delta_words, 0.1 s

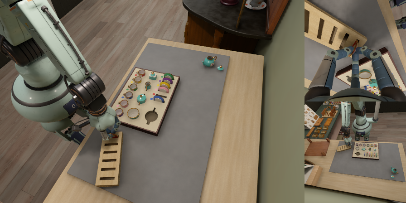R -216 621 321, -1 100 -5, -2 5 100, 4, tips 0 -12 147, 7 5 147, -8 5 147. Base. Camera 682, -7 80 60, 100 8 0

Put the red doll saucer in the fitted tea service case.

R right 0 close 4t500511494i490492492m511492492 B500500500
